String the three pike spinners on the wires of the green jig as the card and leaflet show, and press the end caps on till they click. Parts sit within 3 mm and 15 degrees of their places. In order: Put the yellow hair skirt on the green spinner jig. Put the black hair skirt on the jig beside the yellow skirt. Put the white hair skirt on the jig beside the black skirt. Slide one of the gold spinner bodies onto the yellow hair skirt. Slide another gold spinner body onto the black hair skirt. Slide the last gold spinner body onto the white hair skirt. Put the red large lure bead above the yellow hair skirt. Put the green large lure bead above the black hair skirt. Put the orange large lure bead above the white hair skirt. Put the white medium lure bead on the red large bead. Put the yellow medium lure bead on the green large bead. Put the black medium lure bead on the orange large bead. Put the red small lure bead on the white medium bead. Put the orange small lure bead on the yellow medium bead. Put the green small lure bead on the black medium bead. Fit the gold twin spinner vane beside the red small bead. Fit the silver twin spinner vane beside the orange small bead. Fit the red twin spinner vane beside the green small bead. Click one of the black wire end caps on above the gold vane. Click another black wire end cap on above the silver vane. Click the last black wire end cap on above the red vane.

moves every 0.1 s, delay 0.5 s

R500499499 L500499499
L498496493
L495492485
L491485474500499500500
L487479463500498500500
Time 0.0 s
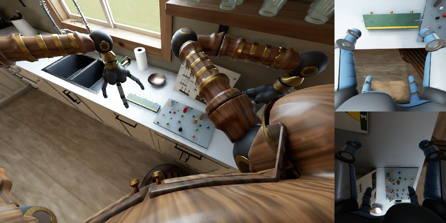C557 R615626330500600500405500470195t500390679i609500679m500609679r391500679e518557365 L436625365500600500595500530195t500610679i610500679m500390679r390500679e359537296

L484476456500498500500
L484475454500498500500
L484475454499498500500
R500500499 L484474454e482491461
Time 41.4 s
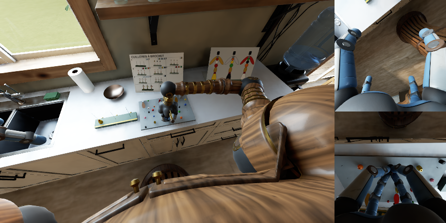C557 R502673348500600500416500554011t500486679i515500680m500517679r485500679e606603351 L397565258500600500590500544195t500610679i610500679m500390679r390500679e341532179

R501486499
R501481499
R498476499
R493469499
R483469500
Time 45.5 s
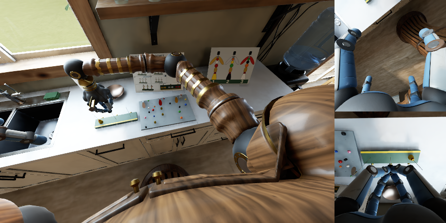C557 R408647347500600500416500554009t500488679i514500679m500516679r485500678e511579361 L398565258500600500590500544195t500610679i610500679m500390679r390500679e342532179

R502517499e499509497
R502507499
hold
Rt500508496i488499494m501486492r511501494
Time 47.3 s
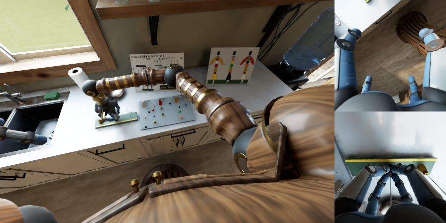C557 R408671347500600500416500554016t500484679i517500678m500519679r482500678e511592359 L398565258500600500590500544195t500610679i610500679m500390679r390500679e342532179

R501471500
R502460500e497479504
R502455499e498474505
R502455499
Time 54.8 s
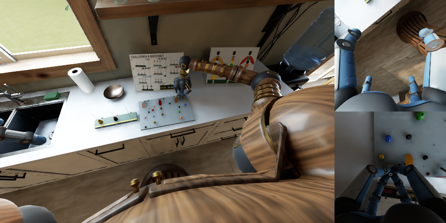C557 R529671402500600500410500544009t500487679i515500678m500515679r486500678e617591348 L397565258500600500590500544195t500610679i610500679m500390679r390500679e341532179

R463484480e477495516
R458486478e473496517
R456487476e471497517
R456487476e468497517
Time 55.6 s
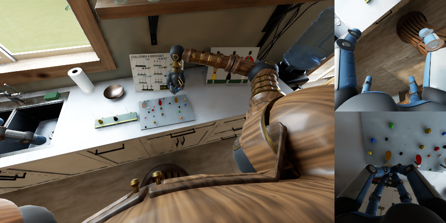C557 R510653393501600500410500544009t500487679i515500678m500515679r486500678e605583357 L397565258500600500590500544195t500610679i610500679m500390679r390500679e341532179

R457487477e461495512
R457487476e458494511
R457487476e457494509
R457487477e456494507
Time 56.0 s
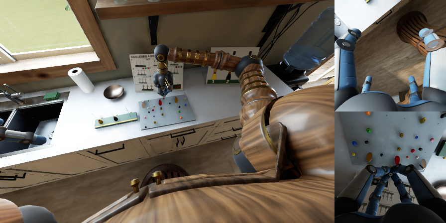C557 R490647383501600500410501545009t500487679i515500678m500515679r486500678e590581364 L397565258500600500590500544195t500610679i610500679m500390679r390500679e341532179

R458486477e456494505
R459487477e456494503
R461488479e458494501
R464490480e460496499
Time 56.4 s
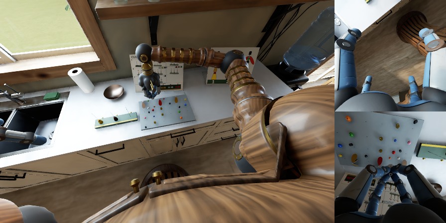C557 R470641372501600500410501545009t500487679i515500678m500515679r486500678e571578369 L397565258500600500590500544195t500610679i610500679m500390679r390500679e341532179

R468493482e466497498
R473496484e470498497
R479500488e477499497
R484504491
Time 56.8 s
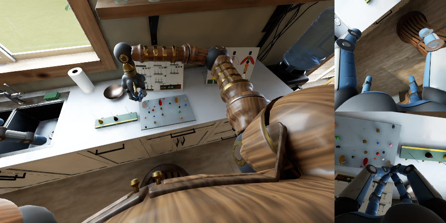C557 R451636363501600500410501545009t500487679i515500678m500515679r486500678e551575371 L398565258500600500590500544195t500610679i610500679m500390679r390500679e341532179

R490507494
R497508496
R501505498
R502502499500500501500t500508496i489499494m501487493
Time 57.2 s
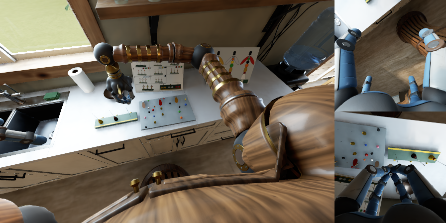C557 R436634355501600500410501544009t500487679i515500678m500515679r486500678e538574370 L398565258500600500590500544195t500610679i610500679m500390679r390500679e342532179

hold
hold
hold
R502503499
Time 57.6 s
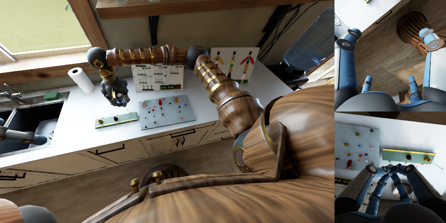C557 R433637353501600500410501544009t500487679i515500678m500515679r486500678e535575369 L398565258500600500590500544195t500610679i610500679m500390679r390500679e342532179

R502507500
R502509500
R502510499
R502517499
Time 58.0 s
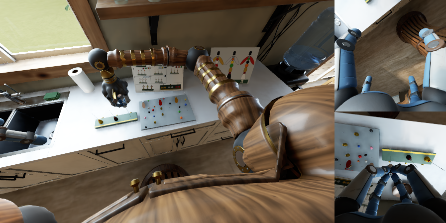C557 R433637353500600500410500545009t500486679i515500678m500515679r486500678e535576369 L398565258500600500590500544195t500610679i610500679m500390679r390500679e341532179

R501526499
R501537499e499517497
R501543499e500520496
R502544499e500523495
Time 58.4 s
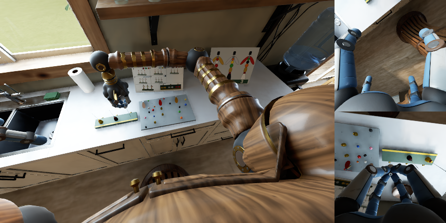C557 R433641353500600500410500544009t500486679i515500678m500515679r486500678e536578369 L398565258500600500590500544195t500610679i610500679m500390679r390500679e341532179

R502539499e500521495
R502529499e499515496
R501517499
R501507499
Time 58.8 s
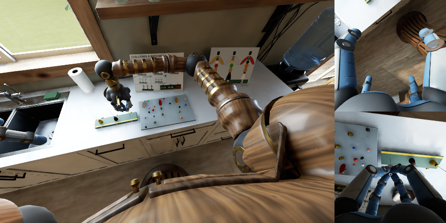C557 R433654354501600500410501545009t500486679i515500678m500515679r486500678e536586367 L398565258500600500590500544195t500610679i610500679m500390679r390500679e341532179

hold
hold
hold
hold
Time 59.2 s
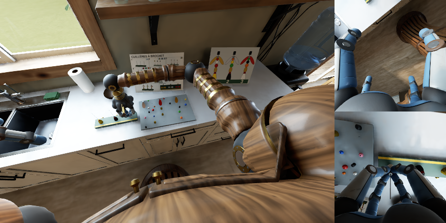C557 R433670353501600500410501544009t500486679i515500678m500515679r486500678e536593366 L398565258500600500590500544195t500610679i610500679m500390679r390500679e341532179

hold
hold
R502499500
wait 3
Rt500504498i494500497m501493497r506500497
Rt500501500i499500500m500499500r501500500
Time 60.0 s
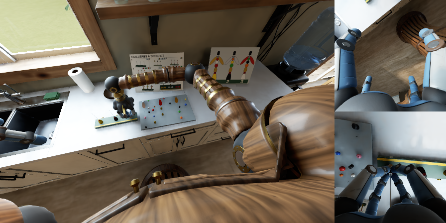C557 R433671353500600500410500544009t500486679i515500678m500515679r486500678e536593366 L398565258500600500590500544195t500610679i610500679m500390679r390500679e341532179

Rt500499500i501500500m500501500r499500500
Rt500498500i502500500m500502500r498500500
Rt500498499i502500499m500502499r498500499
Rt500497499i503500499m500503499r497500499
Rt500494500i505500500m500505500r495500500
Rt500495500i504500500m500504500
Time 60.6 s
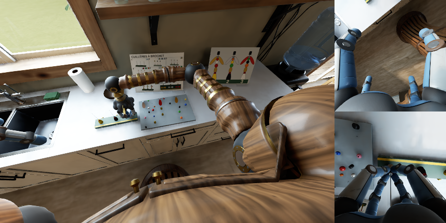C557 R433671354500600500410500544012t500485680i517500679m500517679r485500679e537593366 L398565258500600500590500544195t500610679i610500679m500390679r390500679e341532179

hold
Rr498500500
R501494499r499500500
R501485499
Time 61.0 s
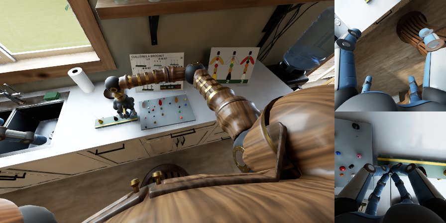C557 R433671354500600500410500544021t500480679i520500678m500520679r481500678e537593366 L398565258500600500590500544195t500610679i610500679m500390679r390500679e341532179

R501474499
R501464500
R502459500e498477505
R502460499
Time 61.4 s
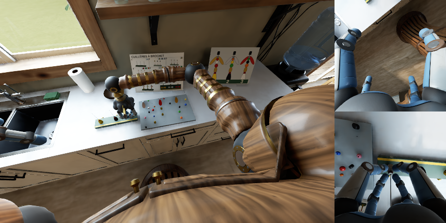C557 R433670353500600500410500544024t500478679i522500678m500522679r479500679e537593366 L398565258500600500590500544195t500610679i610500679m500390679r390500679e341532179

R504466498
R507472497
R515482496
R525494494500502500500e519498503
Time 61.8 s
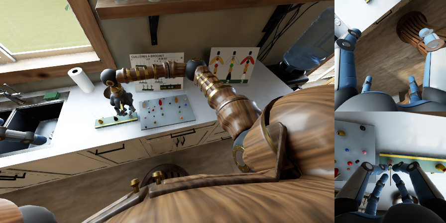C557 R433656354500600500410500544024t500478679i522500678m500522679r479500679e537585368 L398565258500600500590500544195t500610679i610500679m500390679r390500679e341532179

R536505491e528505502
R544512489500503500500e537510501
R546515487499503500500e540512499
R546515488499503499500
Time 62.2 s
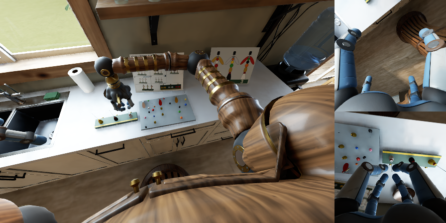C557 R436644353500600500410500545024t500478679i522500678m500522679r479500679e540580369 L398565258500600500590500544195t500610679i610500679m500390679r390500679e342532179

R543514489500503499500
R539515489500503499500
R534514490499502499500
R529513492499502499500e526506495
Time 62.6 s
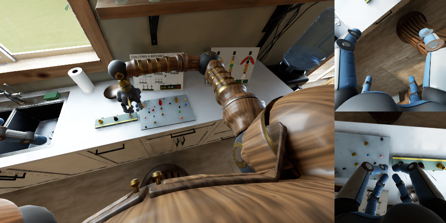C557 R454648348499600500412499548024t500478679i522500678m500522679r479500679e556583370 L398565258500600500590500544195t500610679i610500679m500390679r390500679e341532179

R523512494
R517512495500501500500
R511511497
R506508498
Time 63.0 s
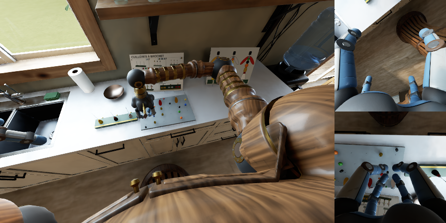C557 R470655344500600500415500552024t500478679i522500678m500522679r479500679e572589367 L397565258500600500590500544195t500610679i610500679m500390679r390500679e341532179

R503505499
hold
R501500499
hold
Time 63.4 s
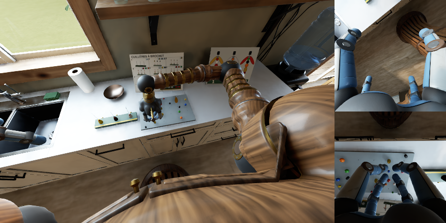C557 R478660342500600500415499553024t500478679i522500678m500522679r479500679e580592365 L397565258500600500590500544195t500610679i610500679m500390679r390500679e341532179

hold
hold
R501507500
R501515500
R501522500
